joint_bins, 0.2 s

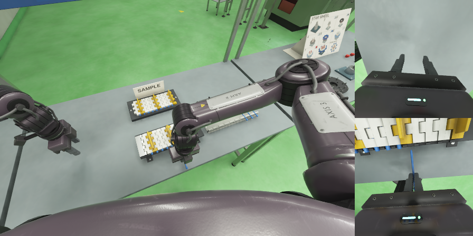R joints 86 21 -112 116 -71 -14 -14, 323 -47 56, 0 0 -100, 29 -96 0, 3. L joints 109 79 -125 110 -73 -2 -132, 394 397 112, 0 0 -100, 95 32 0, 50. Torso joints 805. Base. Camera 127 -4 664, 56 -5 -83, -8 -100 0

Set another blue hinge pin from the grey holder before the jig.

128 128 128 127 128 129 127 0 128 128 128 128 128 128 128 115 128 128 128 128
